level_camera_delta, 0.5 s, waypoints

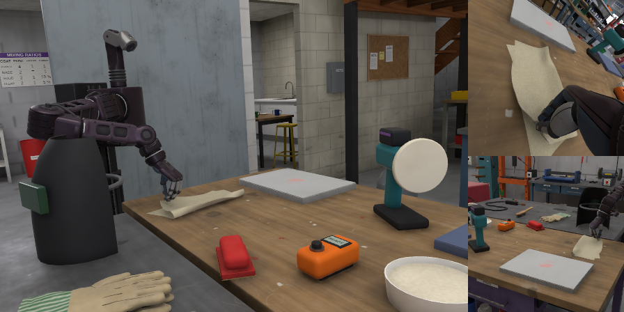R -219 325 1128, -20 98 2, 97 20 -10, 0, tips 12 29 105, 16 41 105, 3 40 105, -11 38 102, -23 40 92. Camera 363, -1 18 98, 100 6 0

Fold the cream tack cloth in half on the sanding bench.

R504491488500494500501t502515495i500491496m500497498r500500500l500500500
